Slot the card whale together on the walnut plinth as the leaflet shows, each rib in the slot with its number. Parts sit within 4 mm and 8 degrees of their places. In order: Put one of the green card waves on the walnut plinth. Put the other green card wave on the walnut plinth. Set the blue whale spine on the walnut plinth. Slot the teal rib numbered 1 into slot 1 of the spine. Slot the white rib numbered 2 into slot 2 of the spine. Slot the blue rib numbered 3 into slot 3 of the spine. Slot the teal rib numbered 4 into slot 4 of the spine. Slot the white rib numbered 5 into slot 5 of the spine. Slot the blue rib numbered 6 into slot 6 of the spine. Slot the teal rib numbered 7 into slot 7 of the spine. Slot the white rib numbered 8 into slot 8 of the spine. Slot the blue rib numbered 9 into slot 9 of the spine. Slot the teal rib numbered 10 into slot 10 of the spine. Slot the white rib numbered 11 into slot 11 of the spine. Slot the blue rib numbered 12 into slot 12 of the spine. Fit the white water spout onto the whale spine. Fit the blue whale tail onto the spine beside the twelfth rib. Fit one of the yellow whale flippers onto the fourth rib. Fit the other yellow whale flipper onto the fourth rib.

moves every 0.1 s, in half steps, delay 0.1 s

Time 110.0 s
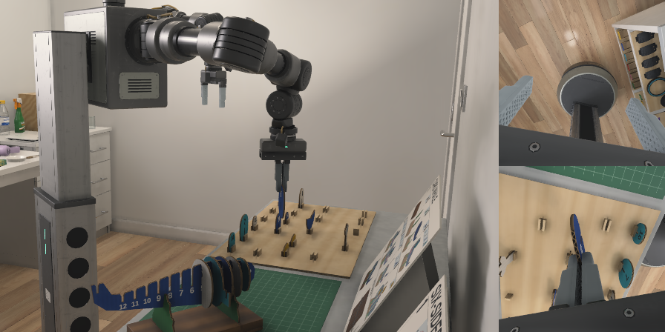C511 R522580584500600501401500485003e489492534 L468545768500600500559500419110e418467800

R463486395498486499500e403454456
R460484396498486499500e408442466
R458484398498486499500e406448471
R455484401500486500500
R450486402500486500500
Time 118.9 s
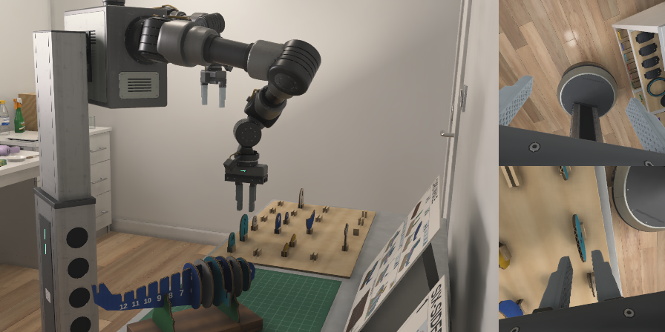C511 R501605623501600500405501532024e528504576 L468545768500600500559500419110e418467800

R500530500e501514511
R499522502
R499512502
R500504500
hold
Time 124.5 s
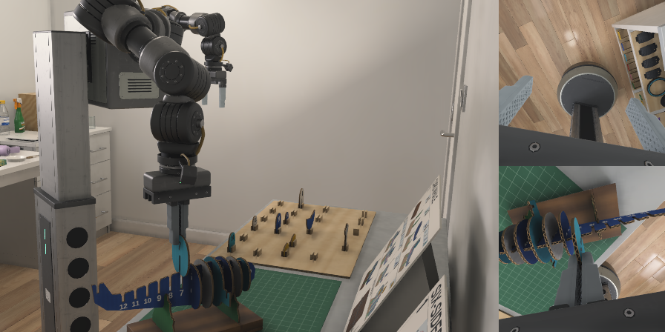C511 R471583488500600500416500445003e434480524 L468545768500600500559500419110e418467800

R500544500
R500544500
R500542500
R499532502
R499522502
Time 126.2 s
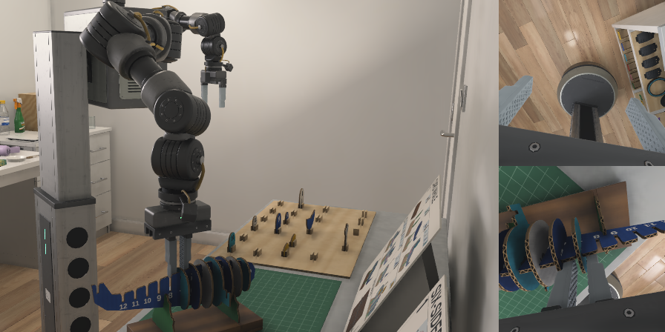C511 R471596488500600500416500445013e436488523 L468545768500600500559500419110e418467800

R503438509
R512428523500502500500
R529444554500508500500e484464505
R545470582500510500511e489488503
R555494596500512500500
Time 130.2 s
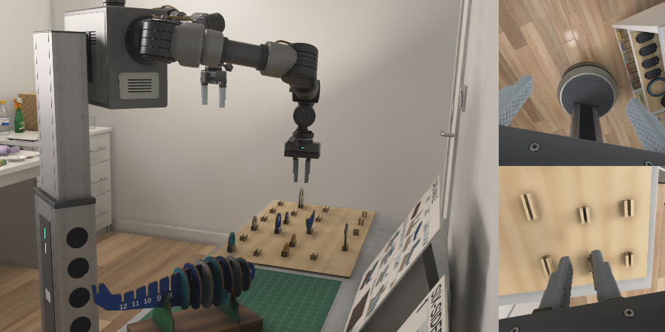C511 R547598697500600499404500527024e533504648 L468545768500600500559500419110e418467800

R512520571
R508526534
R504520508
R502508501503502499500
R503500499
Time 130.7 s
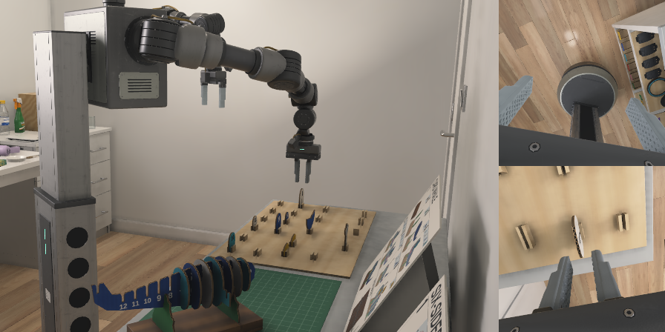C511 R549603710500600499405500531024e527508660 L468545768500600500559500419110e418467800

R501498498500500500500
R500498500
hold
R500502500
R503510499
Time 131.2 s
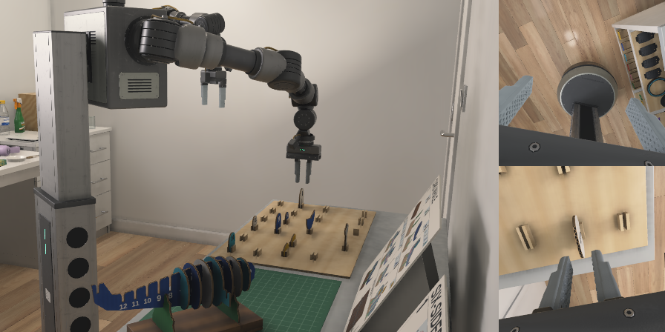C511 R549603710500600500405500531024e527508660 L468545768500600500559500419110e418467800

R503518499
R500528500
R497534501
R497532501
R500522500
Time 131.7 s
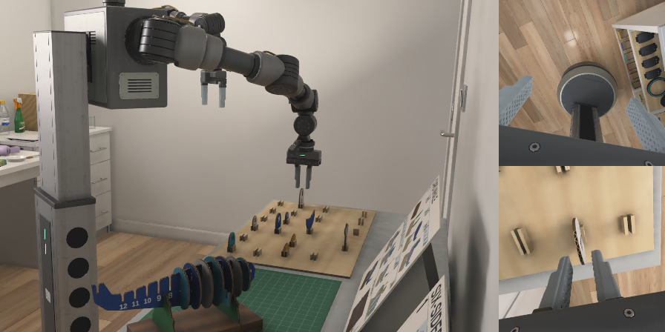C511 R549609710500600500405500531024e524512662 L468545768500600500559500419110e418467800

R501512498
R500504500
hold
R500500500500500500476
hold
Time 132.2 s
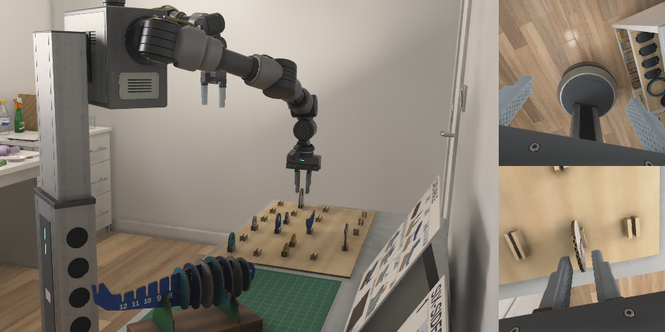C511 R549612710500600500405500531024e524514663 L468545768500600500559500419110e418467800

hold
hold
hold
hold
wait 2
R500482500
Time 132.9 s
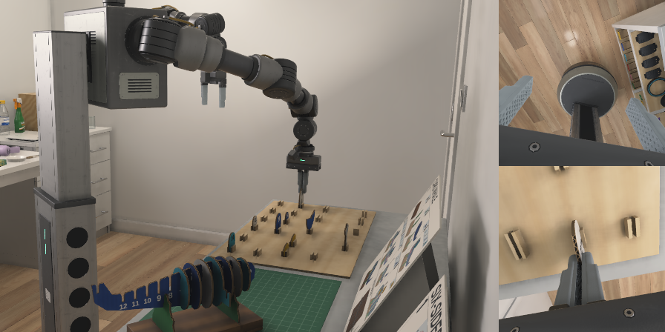C511 R549612710500600500405500531003e524514663 L468545768500600500559500419110e418467800

R499462497e517466487
R497438484500498500500
R493426464500496500500
R489438431500494500500
R484464402499490502500
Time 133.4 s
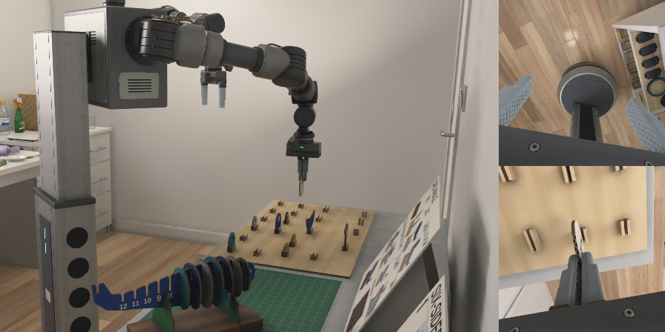C511 R548597703501600500404501529003e532503650 L468545768500600500559500419110e418467800

R482482389499488502500
R480486386499488502500
R480488386499488502500e516482385
R480490388499488502500e509482389
R480490386499488502500
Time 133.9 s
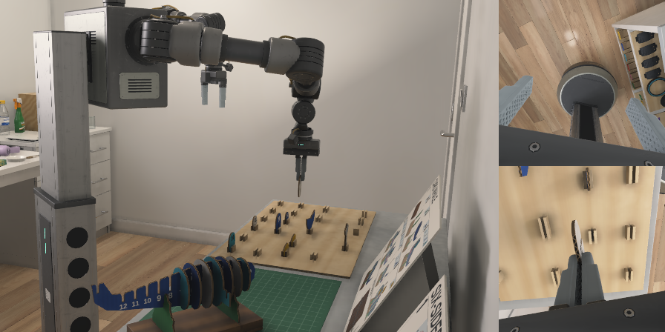C511 R543593674501600500402501518003e538498619 L468545768500600500559500419110e418467800

R480490386499488502500
R482488387500488500500
R480488386500488500500
R480488388499488502500
R477488389497488501500
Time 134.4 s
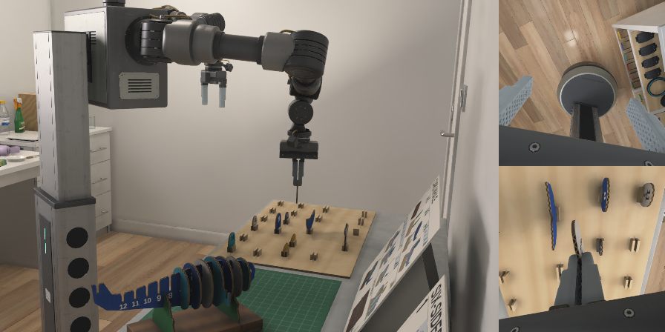C511 R538590644500600501400500507003e534495589 L468545768500600500559500419110e418467800

R477488389498488499500
R475490389500488500500
R473490388499488502500
R471488389499488502500
R468488391500488500500
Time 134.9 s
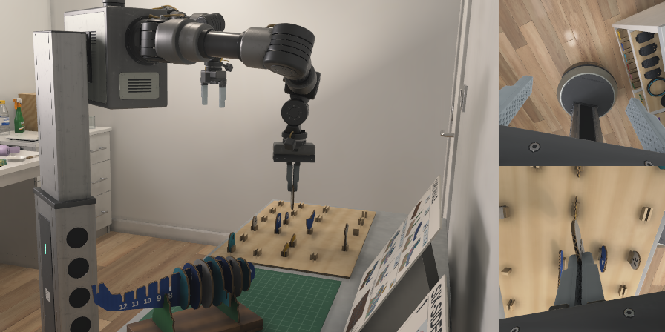C511 R531587615500600500400500496003e520493561 L468545768500600500559500419110e418467800

R466488392500488500500
R464488391498488499500
R463488393498488499500
R461488395500488500500e395500423 Le500500500
R458488396500488500500e392500433
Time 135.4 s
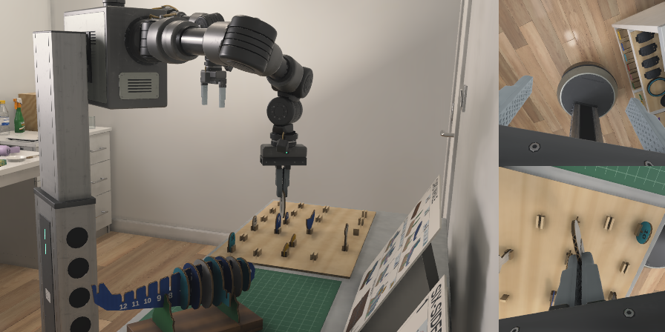C511 R522584586500600500401500484003e495492538 L468545768500600500559500419110e418467800

R454490397500488500500e395482442
R453488394500488500500e399464454 Le500500500
R454488397500488500500
R453488398498488499500
R449486399498488499500
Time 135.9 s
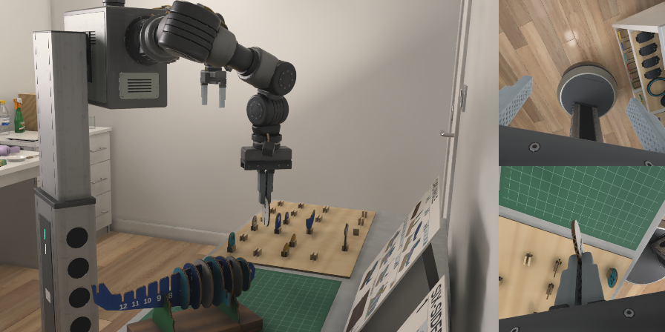C511 R510581558500600500404500474003e466485526 L468545768500600500559500419110e418467800

R446488400500488500500e402484485
R444488402500488500500e404486490
R442488401500488500500e411482496
R441488403498488499500e424478500
R441488403498488499500e429480504
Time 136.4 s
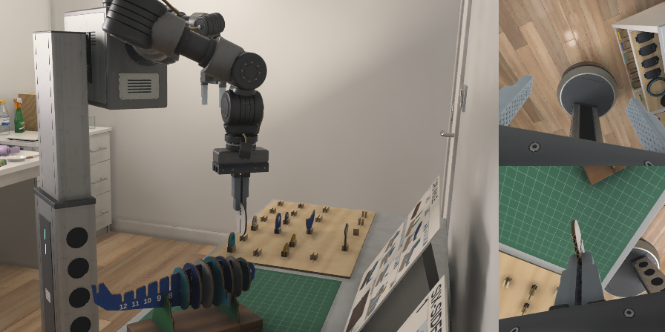C511 R495578532500600500407500463003e442480523 L468545768500600500559500419110e418467800

R443488405500488500500e439480505
R441490403500488500500e451482507
R442488401500488500500e458478507
R439490402498488499500e468486506
R441488405498488499500e479484506
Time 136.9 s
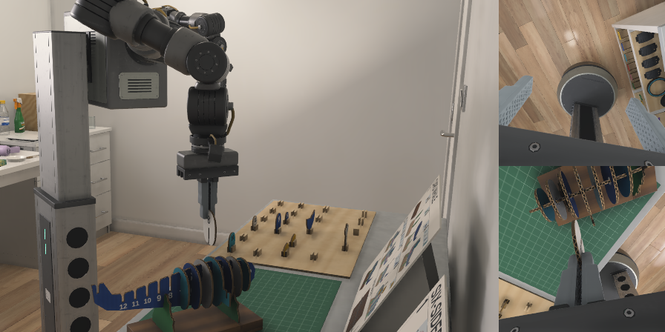C511 R480575507501600500412501453003e430475525 L468545768500600500559500419110e418467800

R441488405497488501500e491488503
R446496409499488502500
R451508419500490500500
R470526450
R491536482498498499500
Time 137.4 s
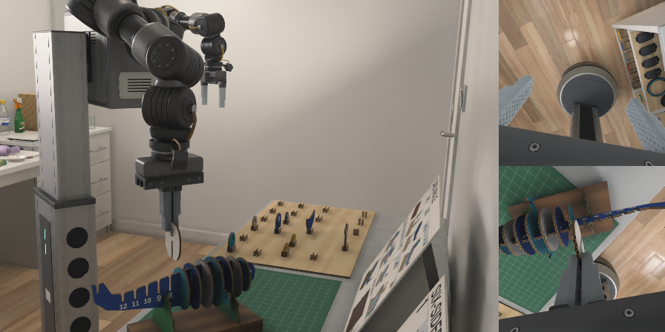C511 R467576486500600501416501445003e430475525 L468545768500600500559500419110e418467800

R501526498
hold
hold
hold
R499506502
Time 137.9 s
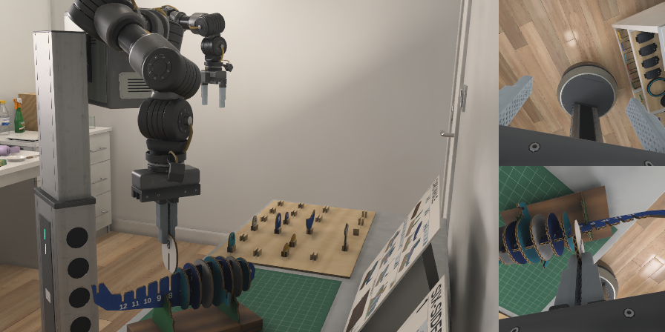C511 R467579485500600500416500445003e430478525 L468545768500600500559500419110e418467800

R500516500
R502522501
R500524500
R500534500
R500544500
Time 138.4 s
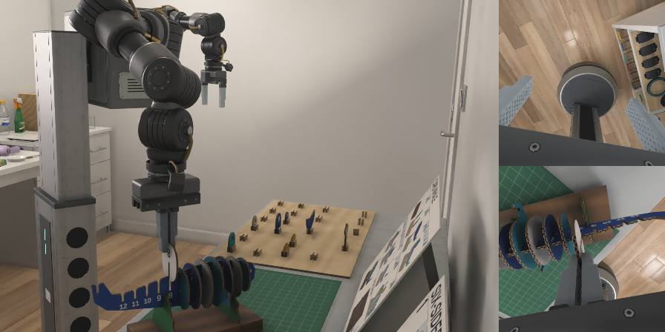C511 R467585485500600500416500445003e431482524 L468545768500600500559500419110e418467800

R500550500
R500550500
R499540502
R499528502
R499514502
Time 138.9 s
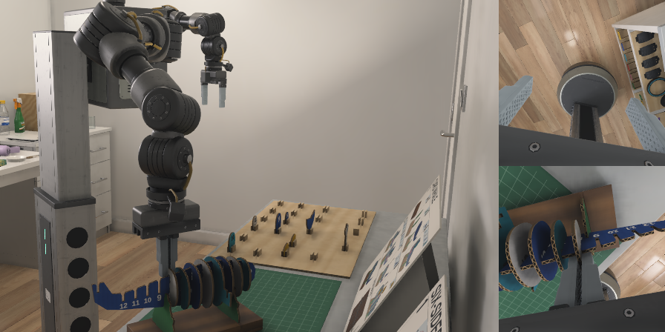C511 R467597485500600500416500445003e433490524 L468545768500600500559500419110e418467800

hold
hold
hold
R498500499502500501510
hold
hold
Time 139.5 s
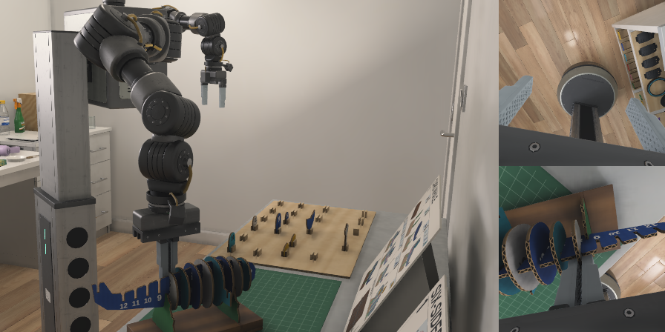C511 R467597485500600500416500445009e434491523 L468545768500600500559500419110e418467800

hold
hold
hold
R500482500
R501462503
R504440508e482460503
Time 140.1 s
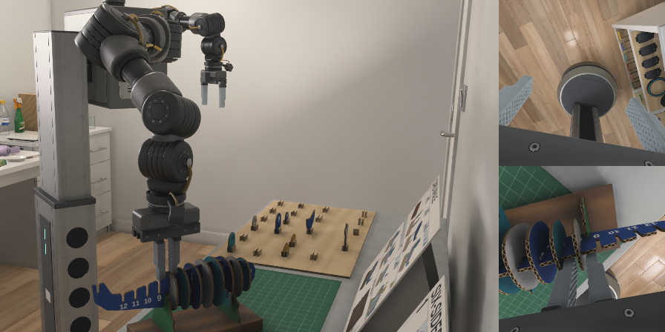C511 R467595485500600500416500445013e433488524 L468545768500600500559500419110e418467800

R510430520500502500500
R530446550500508500500
R548472579500514500511
R557496595500518500500
R558508599502518501500
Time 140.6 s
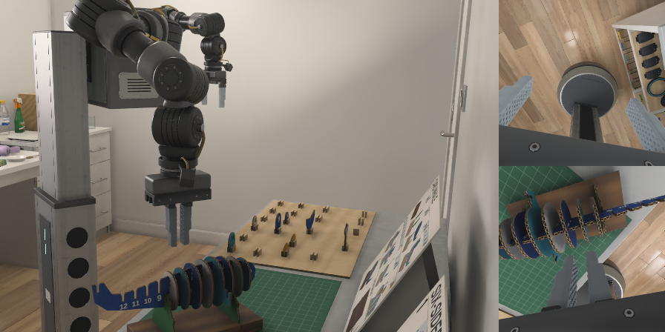C511 R474582498500600500413500451021e429480524 L467545768500600500559500419110e418467800

R561512598502518501500
R561512598500518500500e533524494
R560512600500516500500e540528494
R558512599502516501500e550530495
R558512599502518501500
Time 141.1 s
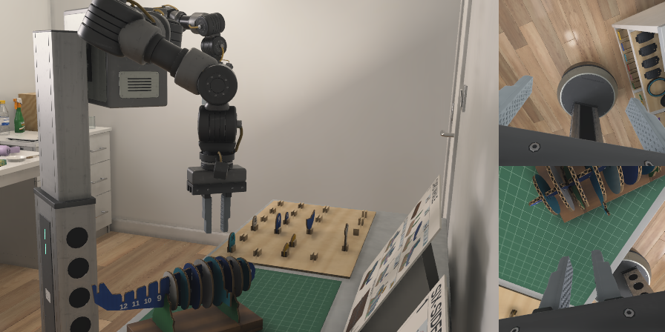C511 R490586524500600500406500466024e439487523 L468545768500600500559500419110e418467800

R560510600500518500500
R558512599500518500500
R559512597500518500500e588524508
R560510600503518499500e592524513
R560510600502518501500e603520521
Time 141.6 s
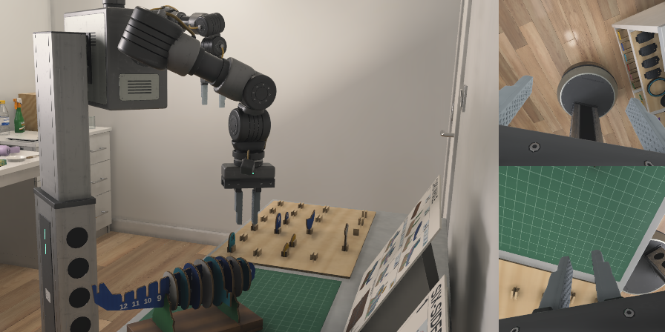C511 R505589550500600499402500482024e461492525 L468545768500600500559500419110e418467800

R557512601500518500500
R557512601500518500500
R550512603500518500500
R544510605500518500500
R536510609500518500500
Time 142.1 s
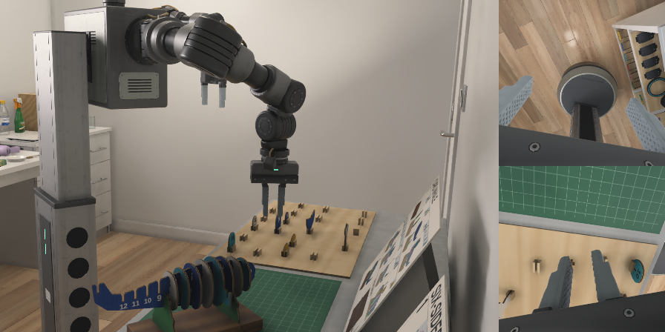C511 R520592577500600499400500498024e491493536 L468545768500600500559500419110e418467800

R530512609502518501500
R522512612502518501500
R515510614500518500500
R509510614501516498500e590496597
R504510615501516498500
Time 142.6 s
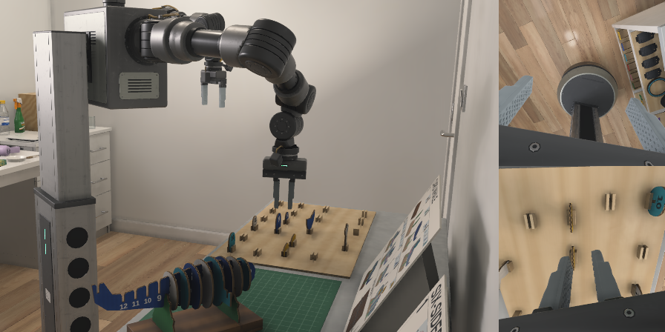C511 R526595606500600499401500514024e518493559 L468545768500600500559500419110e418467800

R500508616500516500500
R496512614502516501500
R497518606502516501500
R497524594500514500500
R498532558500508500500
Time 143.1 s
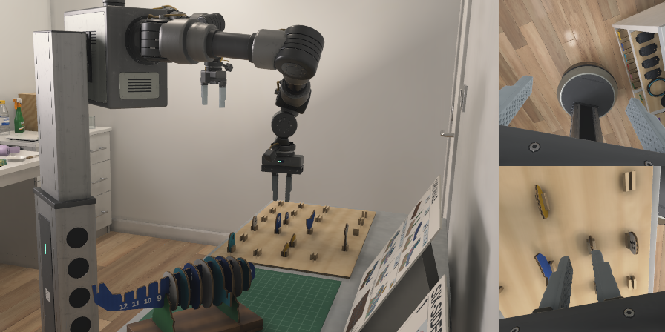C511 R526599635500600500404500529024e533497588 L468545768500600500559500419110e418467800

R499538521
R500526500
hold
R501500498
hold
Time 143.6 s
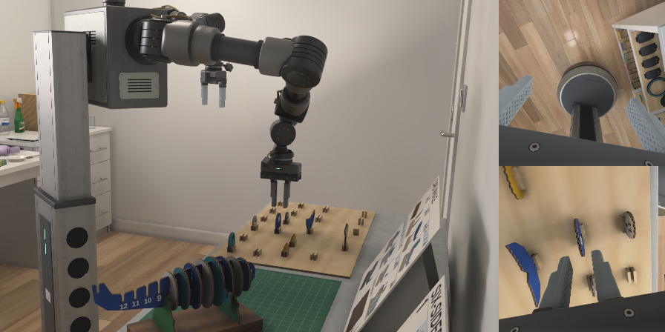C511 R526605640500600500405500531024e534500591 L468545768500600500559500419110e418467800

R499500502
R500508500500502500500e501500503
R501518498e501506509
R501528498
R498534499
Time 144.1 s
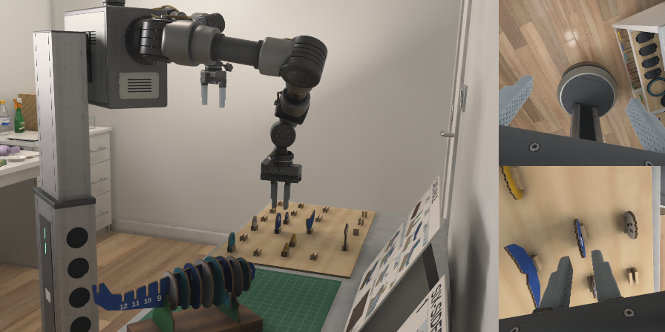C511 R526608640500600500405500532024e534502593 L468545768500600500559500419110e418467800

R500530500
R500524500
R500512500
hold
hold
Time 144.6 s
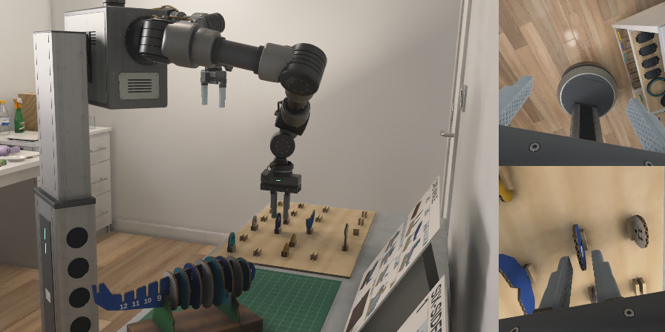C511 R526614640500600500405500532024e534505594 L468545768500600500559500419110e418467800

R500500500500500500476
hold
hold
hold
hold
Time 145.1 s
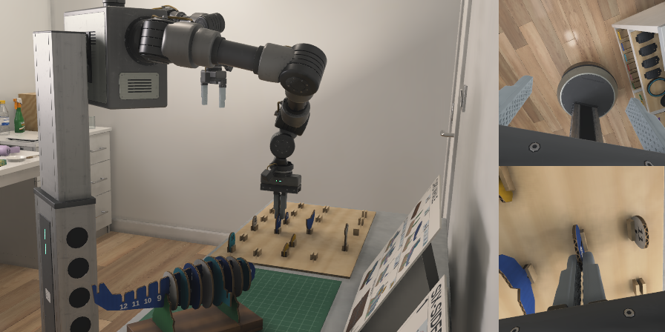C511 R526614640500600500405500532003e534505594 L468545768500600500559500419110e418467800

hold
R500482500
R499460497
R499436483500498500500
R500424462500494500500
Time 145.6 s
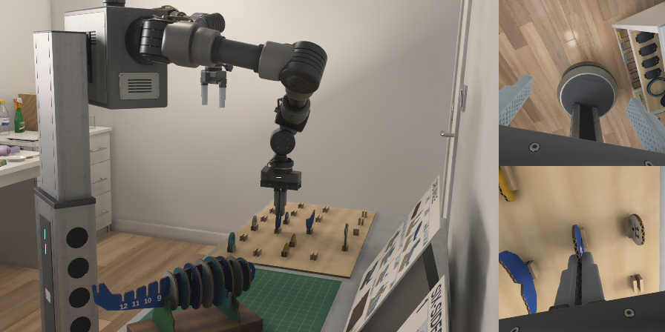C511 R526608640500600500405500531003e534500590 L468545768500600500559500419110e418467800

R500440429500490500500e474456420
R499462401500486500500
R496478385499484502500
R494484382499484502500
R489486385500484500500
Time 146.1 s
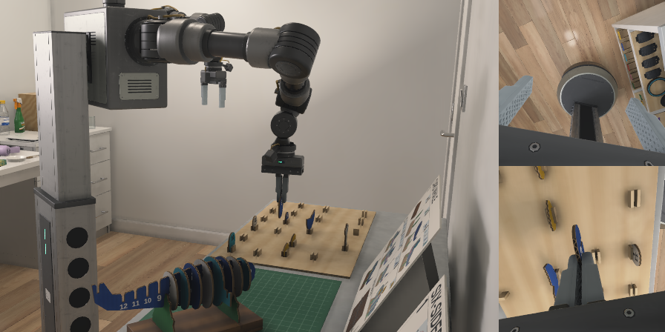C511 R526596617500600500402500521003e521493563 L468545768500600500559500419110e418467800

R485484386498482499500
R478484388498482499500
R473484388500484500500
R471484389500484500500
R467484388498482499500
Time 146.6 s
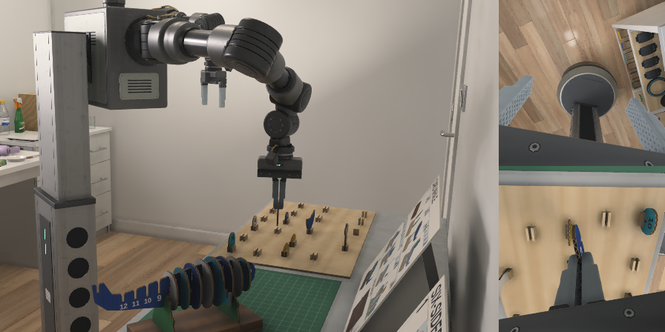C511 R521592587500600501400500505003e494494537 L468545768500600500559500419110e418467800

R462484391498482499500
R457484393500482500500
R452484396500482500500
R448484397498482499500
R443484397498482499500
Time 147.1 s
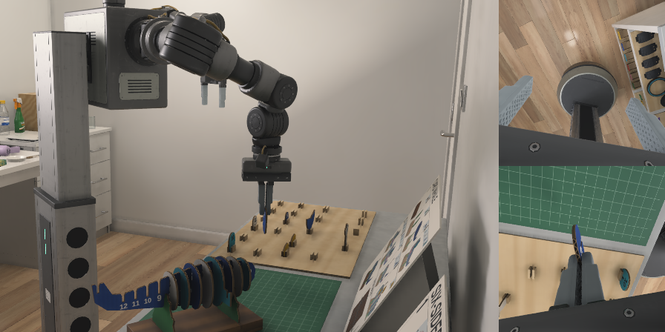C511 R510588559500600500401500489003e464491525 L468545768500600500559500419110e418467800

R441484398500482500500
R439484402500484500500e402482491
R439484404500484500500
R439484404500482500500
R439484404498482499500
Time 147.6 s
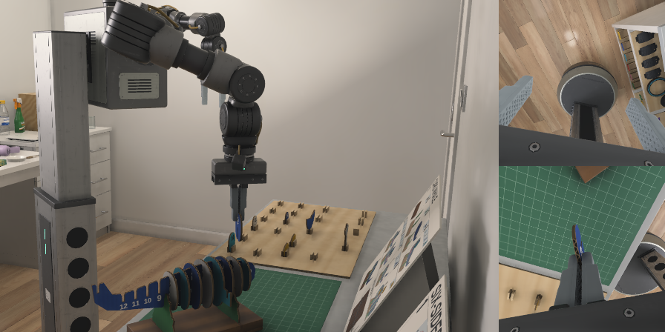C511 R494584532500600501404500473003e440485523 L468545768500600500559500419110e418467800

R437484404498482499500e437478507
R438484402500482500500
R438484402500482500500
R438484402498484499500
R439484404498484499500
